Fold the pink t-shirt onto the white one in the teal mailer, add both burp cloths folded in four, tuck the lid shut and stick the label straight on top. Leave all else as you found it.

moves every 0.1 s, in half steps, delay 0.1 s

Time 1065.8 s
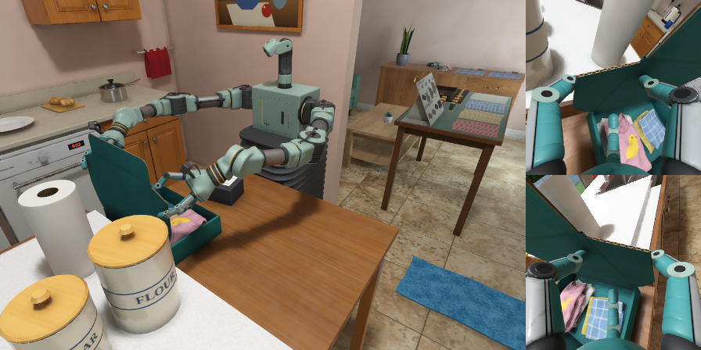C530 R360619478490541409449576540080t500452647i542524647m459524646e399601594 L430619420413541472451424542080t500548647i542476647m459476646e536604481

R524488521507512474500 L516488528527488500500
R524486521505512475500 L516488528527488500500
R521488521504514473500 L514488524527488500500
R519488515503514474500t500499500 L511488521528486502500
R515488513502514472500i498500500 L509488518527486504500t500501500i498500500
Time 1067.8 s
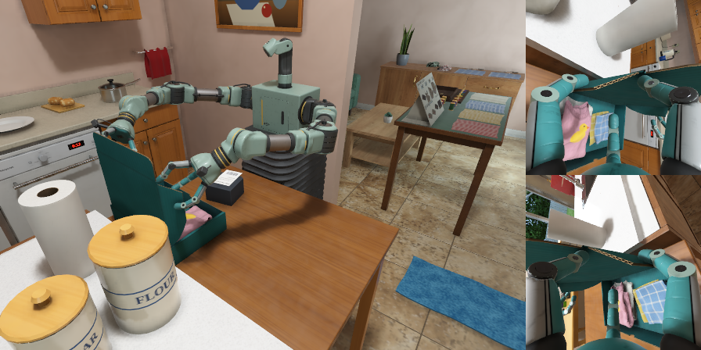C530 R368614483490547412513588546080t500452647i543524646m459524646e396590602 L434613429416547473458412479080t500548647i543476647m459476646e545595479

hold
hold
Lt500503500
R506496504501502497500 L501498506504498500500
R507494505501504493500 L502494508508496503500
R510490506498506487500i493503499 L504490512513492504500t500503500
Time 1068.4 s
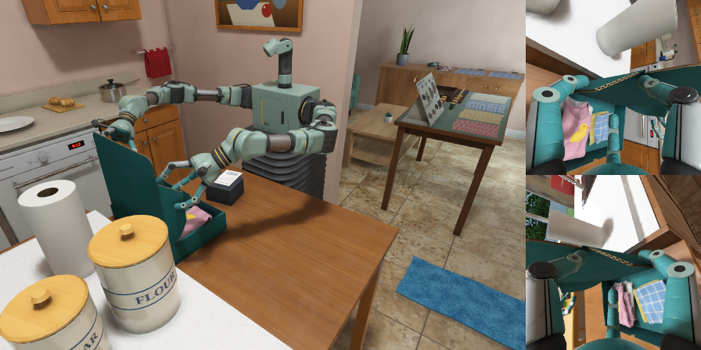C530 R368613483490547412513588546080t500452647i542524647m459524646e396590603 L434613429416547473458412478079t500548647i541476647m459476646e545595479

R512488510497510481500 L504486516519488506500
R512486510497512477500 L504484518521486507500t500503500
R513486507497514472500 L502484517524486508500
R513486504497514472500 L501488515524486508500
R517490503497512477500i493501500 L497490517522488509500
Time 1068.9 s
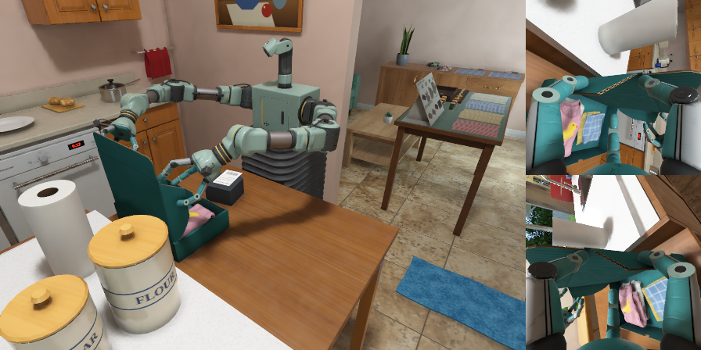C530 R369612485491547412529586543080t500452646i541525646m459524646e396588604 L434612432416547473464414464080t500549647i541475647m459476646e547594479

R522496500498508483500 L495496521516492505500i494499499
R529500499498504492500t500498500i493500500 L494498528
R533502499499500498500 L492500533503500501500t500501500
R534502496t500501500i494500500 L490502534i495500500
R535500494i494499500 L487500531i496501500m501500500
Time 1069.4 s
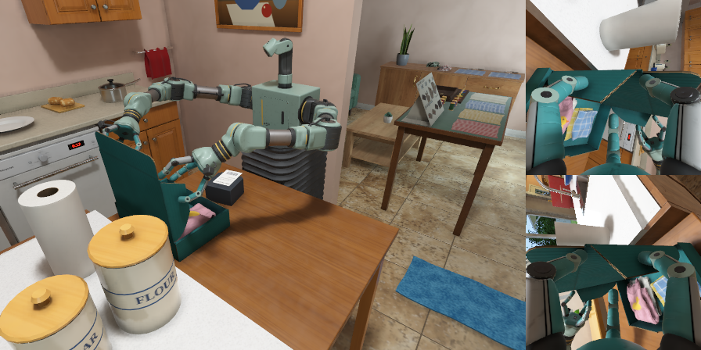C530 R373611485490547412537583541081t500450646i541525646m459524646e396586605 L434611435416547473468417455081t500550647i541474646m459476646e548593479

R535500489t500502500 L483500529t500496500i494504500m506503500
R533498486i495499500 L480498528t500492499i490507499m510506499
R532498484500500500500 L478498527t500498500i500500501m498499500
R528498484i495499500 L478496522m495497500
R524498486 L480494519
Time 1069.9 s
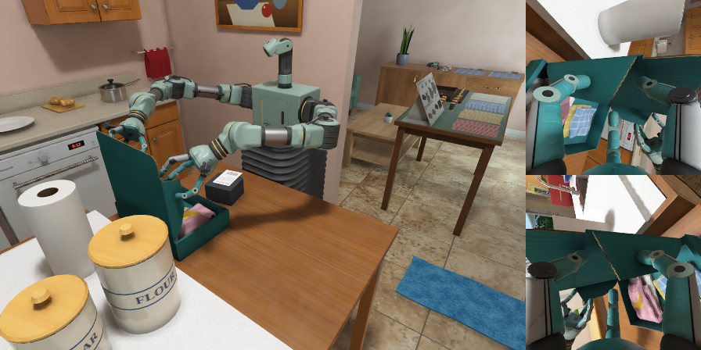C530 R378612482490547412537583541080t500452647i542524647m459524646e397584604 L430612440416547473468417455074t500546646i542477647m463479646e547592479

R519498488 L485496514i499498500
Lt500501500i497498500
hold
Li494498500
hold
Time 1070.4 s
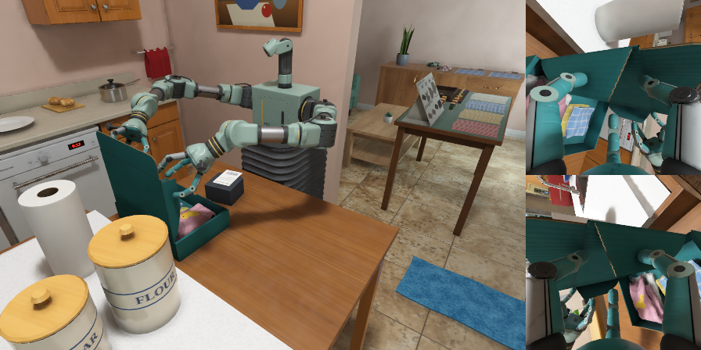C530 R381612480490547413537583541080t500452647i542524647m459524646e398583602 L428611442416547473468417455082t500548647i545476647m459476646e545591480

Li493499499
Li493499499
R504496504 L502498504i492499499
R503498510 L506498504
R499498516 L513498503i492500500
R496498520i494500499 L518498500
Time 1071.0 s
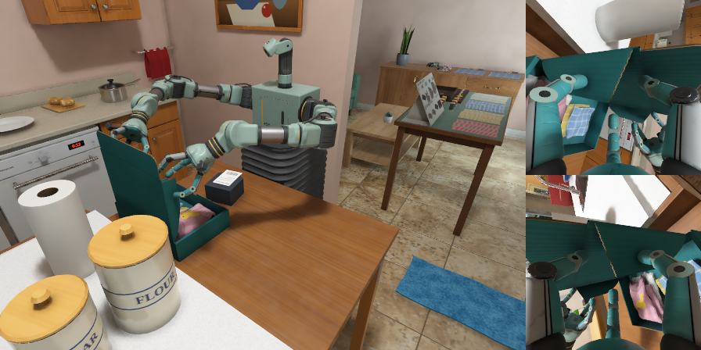C530 R381612481490547413537583541080t500452647i541524647m459524646e398583603 L428612442416547473467417455081t500548647i543474646m459476646e545591480

R492498520 L522496496i494501500
R487496520 L522496491i495502500
R484496517 L521496487
R482496513i498499500 L517496485
R483498511i499498500 L515496486i497502500
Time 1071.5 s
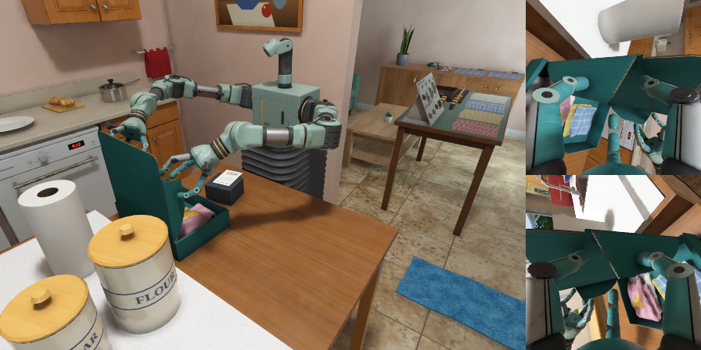C530 R378612484490547412537583541079t500452647i539525646m459524646e396584606 L432612440416547473467417455079t500548647i539475646m459476646e548592479

R487498509 L510496488i498502500
R492498506i500498500 L506496495i499502500
hold
Ri500499500 Li500502500
hold
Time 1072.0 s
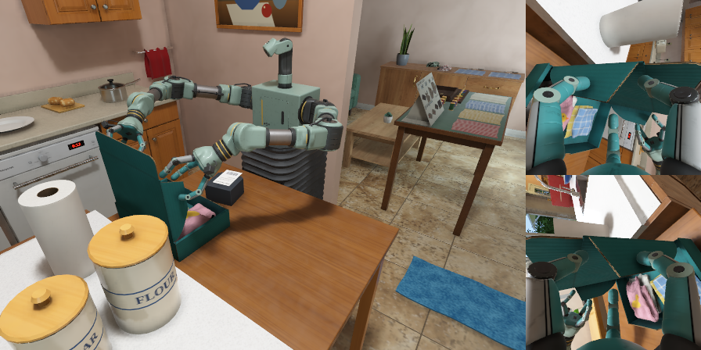C530 R375612485490547412537583541079t500452647i539523646m459524646e395585607 L434612438416547473468417455078t500548647i539476646m459476646e549593479

Ri501500500 Li500501500
hold
Li500500501
Ri500500501
R503498501i500501501 L501498502
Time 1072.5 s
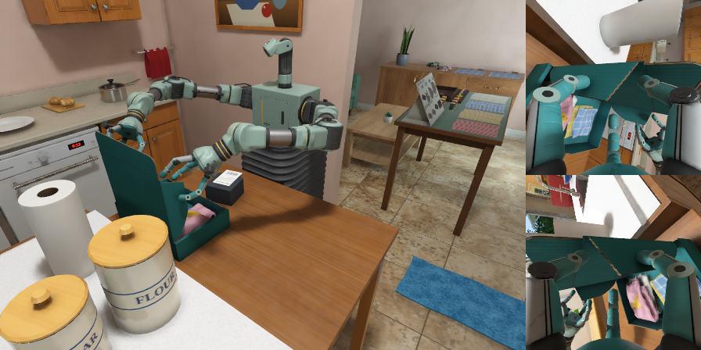C530 R375612485490547412537583541079t500452647i541523646m459524646e395585607 L434612437416547473468417455079t500548647i541477647m459476646e549593479

Ri500501501 Li499500500
hold
R503498501 L499498503i499499499
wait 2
Ri499500499
R502498504499500503500i498500499 L504498503497502499500
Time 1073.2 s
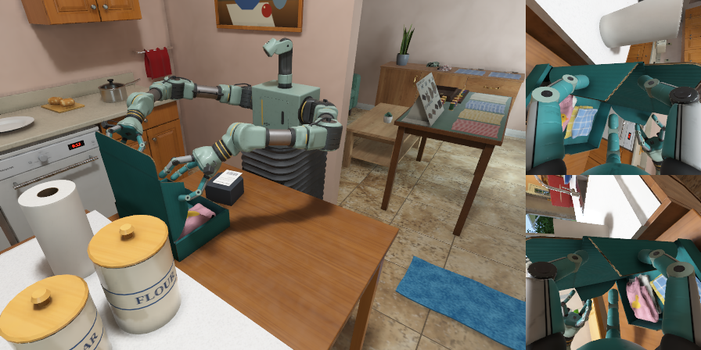C530 R375612485490547412537583541081t500452647i542524647m459524646e395585607 L434612437416547473468417455080t500548647i542476646m459476646e549593479

R498498505500498504500 L506500499495504498500
R496500509501494511500 L510500497489506496500
R491502509502490517500 L511502495482510496500
R491504509502488521500 L510504493479512495500
R492504506502490521500 L506504495479510495500
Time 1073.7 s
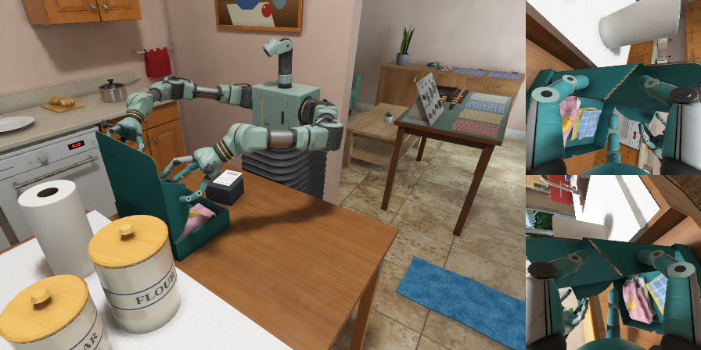C530 R374613486490547412530585543080t500452647i541524646m459524646e395586607 L435612436416547473464415462080t500548647i541476646m459476646e549593479

R496502504501492515500 L504502496485508496500
Ri500500501 Li500500501
R502498504500498504500i501500500 Li500501500
hold
hold
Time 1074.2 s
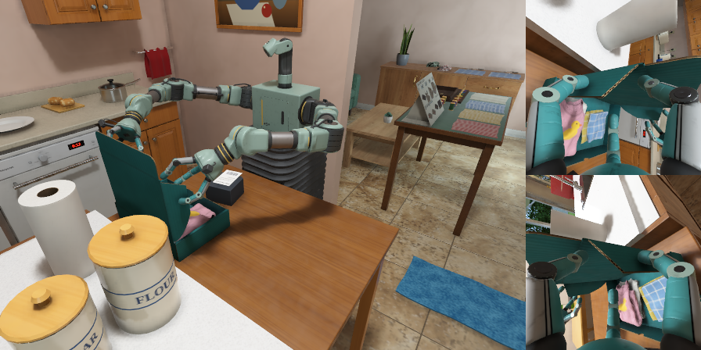C530 R372613486490547412521587544080t500452647i541524647m459524646e395587607 L435613435416547473461413471080t500548647i542476647m459476646e550594479

hold
R504494509499504494500t500493500i506504500m493504500 L507494505505496502500t500507500i507496500m493496500
R505490515498508487500t500484500i514508500m486508500 L515492508511492504500t500516500i514492500m486492500
R508484525496514479500t500480500i517510500m482510500 L524486513519484506500t500520500i518489500m482490500
R508480534496520473500 L530482514527480509500e525484501
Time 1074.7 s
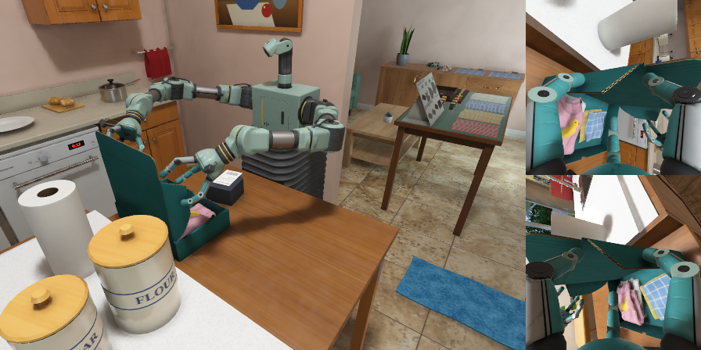C530 R373613487490547412525586543101t500441647i550529647m450529647e395586608 L436613436416547473463413467100t500559647i550471647m450471647e551594478

R507478537495524469500m493504500 L532476515530476512500m493496500
R505476533496524466500 L530474512533476512500
R502474526495524464500 L528474506532474511500
R498472519495524464500 L522472500534476510500
R496470513495526464500 L519470497532474511500
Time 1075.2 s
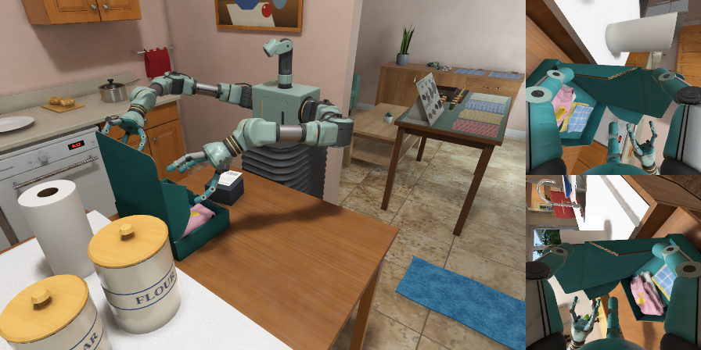C530 R373609493486547413551579534123t500431647i560534646m440535647e394582615 L442608437417547469477421444123t500569647i560465647m440465647e557590479

R493466513496526466500e508476498 L517466494533474512500
R493464513496526466500e509474496 L515462495533474512500
R491460513496526466500 L514462493533474512500
R490462512496526466500 L514462493532474511500
R487462511496526466500 L512460492532474511500
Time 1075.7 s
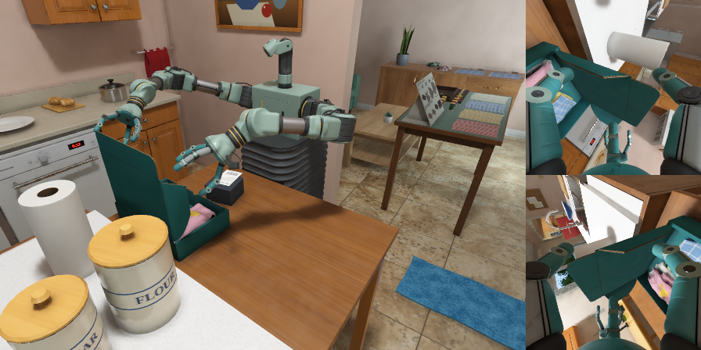C530 R371602496482548414574564521123t500431647i560535646m440535647e395577616 L445602435419548465495436424123t500569647i560465647m440465647e558587479

R487464511496526466500 L509460491532474511500
R487462509495526467500 L508462489532474511500
R483462506495528467500 L506464486530474512500
R480464501495528469500 L504466480530472510500
R475466495495530469500 L498468474528470511500
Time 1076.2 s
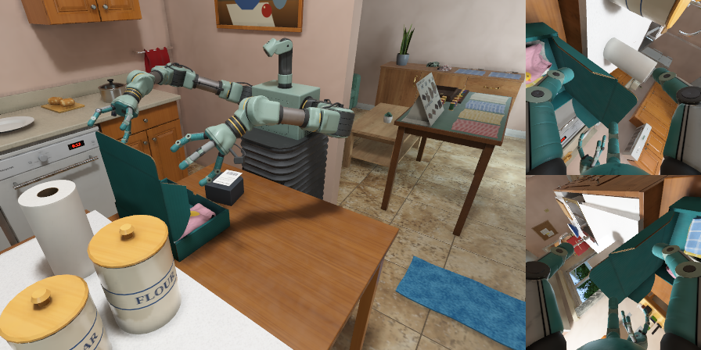C530 R368595497478550416589545503123t500431647i560535646m440535647e397572616 L447595432422550462514455412123t500569647i560465647m440465647e557583480

R472468489496528470500 L495468469528470511500
R474474488496526475500 L495472471524474508500
R479478490497520481500 L496478478519480506500
R487486496499512489500 L498484487512488505500
R495490498499506494500
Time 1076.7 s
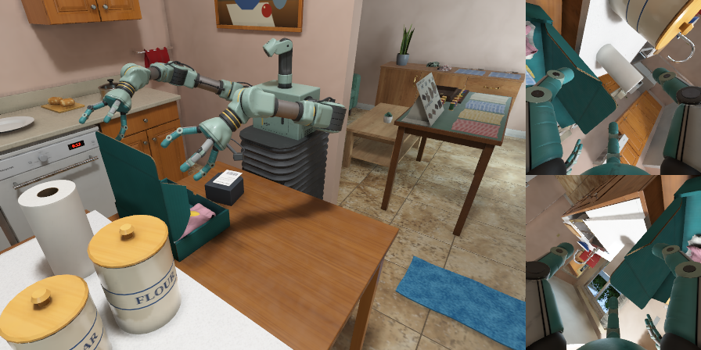C530 R362590495472553420595528486123t500430647i560535646m440535647e400570610 L446590426427553457533472410123t500569647i560465647m440465647e550579482

hold
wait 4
R502498504
hold
R499498503
hold
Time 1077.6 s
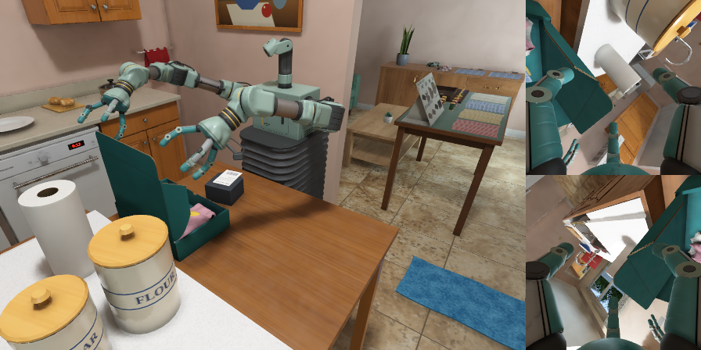C530 R361589495472553420595526484123t500430647i560535646m440535647e400570608 L446589426427553457534474410123t500569647i560465647m440465647e549579482

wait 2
R504496503
L501498502
R500496500 L499498498
R495498494500502500500 L494498492500498500500
R487500487500504500500 L488498486500496500500
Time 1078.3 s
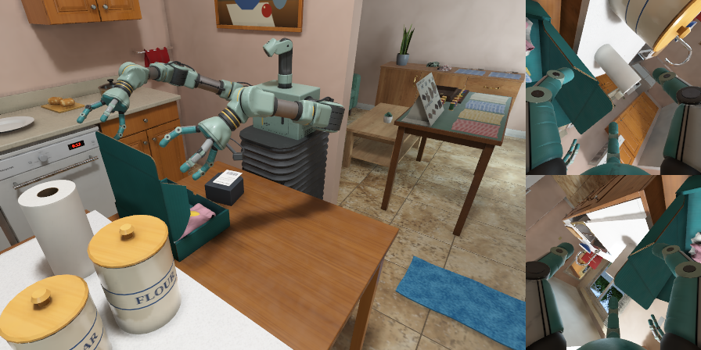C530 R361589494472553420595526484123t500430647i560535646m440535647e400570608 L445589425427553457534474410123t500569647i560465647m440465647e549579482

R484500481499506498500 L483500479500494500500
R482502478499506498500 L481502476503494501500
R483504475499506498500 L479502477503494501500
R485506474500506500500 L479504477
R487508473 L479508479500496500500
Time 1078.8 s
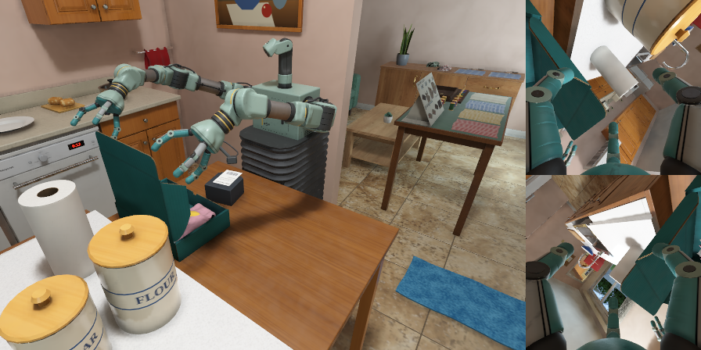C530 R357590490470553421595525481123t500430647i560535646m440535647e402572601 L441590420428553455538475411123t500569647i560465647m440465647e542579483

R489512474502504499500 L479512484499496498500
R495516476 L479516488501496497500
R502518481503504496500 L479518499504496498500
R511520486504504494500 L480520510507496496500
R521516487505504493500 L483516520508494498500
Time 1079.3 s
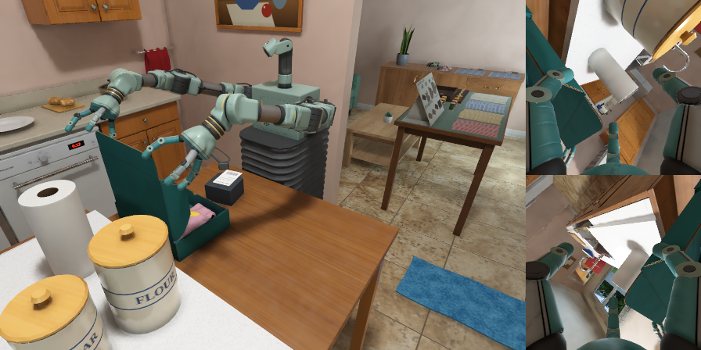C530 R354594484469555423595524479123t500430647i560535646m440535647e406575592 L436593417430555454539476411123t500569647i560465647m440465647e533580486

R529516490504504491500 L484514526510496497500
R534512492502502490500 L486512530509498500500
R535510494500500491500 L485508532510500502500
R530506494500500491500 L486506530508500503500
R524504495499498494500 L487504522506502504500
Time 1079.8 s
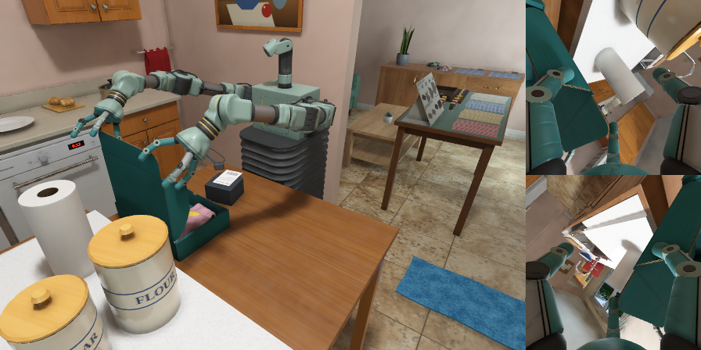C530 R360597481471559424596518478122t500430647i560533646m440535647e408575589 L433596422431558457541482411123t500569647i561466647m440465647e530580487

Ri500503500 Li499498500
R511500499498500496500 Li499497500
Ri501505500 Li499496500
Li499495500
Ri501506500
